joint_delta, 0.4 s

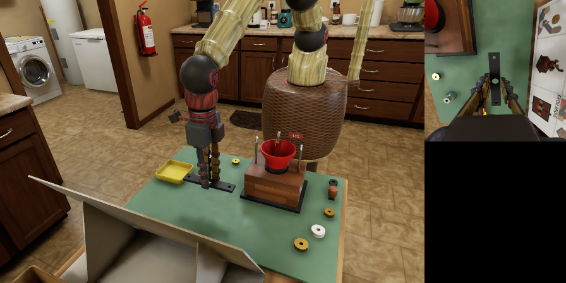R joints 13 43 18 62 0 57 -101, 752 -168 950, -1 1 -100, 100 -5 -1, 25. Torso joints 254. Camera 1267 78 1399, -79 -35 -51, -38 93 -5

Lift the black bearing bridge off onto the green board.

R510568508460499458490513
